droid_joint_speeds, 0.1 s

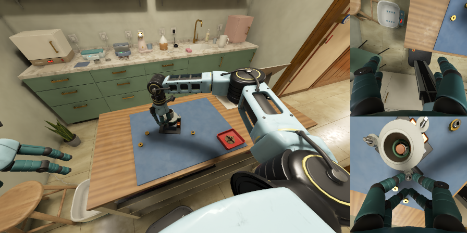R joints 94 38 -102 89 -87 81 36, 519 -170 113, 0 0 -100, -97 -24 0, 11, tips 19 -13 131, 19 14 130, -19 5 131, -19 -7 130. L joints 130 63 -104 126 -62 97 -27, 353 214 295, 0 0 -100, 0 -100 0, 112, tips 19 66 131, 19 -66 131, -19 -66 131, -19 66 131. Torso joints 745. Base. Head -28 47. Camera 125 -37 585, 60 -33 -73, -47 -88 0

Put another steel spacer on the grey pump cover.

[-0.04, -0.01, -0.01, -0.02, -0.03, -0.04, -0.01, 1.00, 0.000, 0.000, 0.000, 0.000, 0.000, 0.000, 0.000, 0.000, 0.000, 0.000, 0.000, 0.000, 0.00, 0.00, 0.00, 0.00, 0.00, 0.00, 0.00, 0.00, 0.000, 0.000, 0.000, 0.000, 0.000, 0.000, 0.000, 0.000, 0.000, 0.000, 0.000, 0.000, 0.000, 0.000, 0.000, 0.00, 0.00, 0.00]
